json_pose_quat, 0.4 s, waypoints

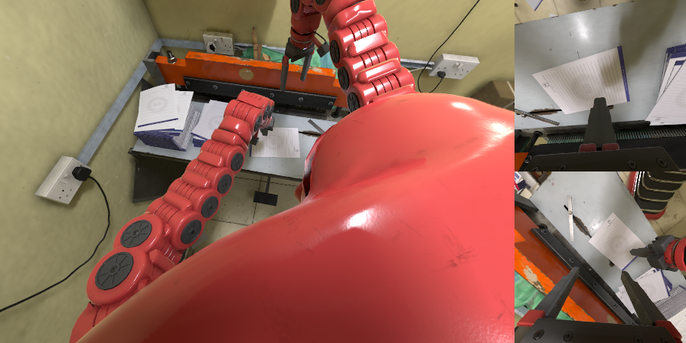R 540 -466 260, 0 0 -100, 0 100 0, 80. L 521 -340 83, 19 -27 -94, 75 66 -4, 0. Camera 135 -38 734, 36 -24 -90, -56 -83 0
{"right": {"position": [0.540, -0.466, 0.260], "rotation": [0.000, 0.000, -1.000, -0.001], "gripper": 0.080}, "left": {"position": [0.521, -0.340, 0.083], "rotation": [0.145, 0.400, 0.901, -0.087], "gripper": 0.000}}

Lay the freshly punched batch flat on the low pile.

{"right": {"position": [0.540, -0.466, 0.259]}, "left": {"position": [0.502, -0.391, 0.059], "rotation": [0.171, 0.451, 0.872, -0.090]}}
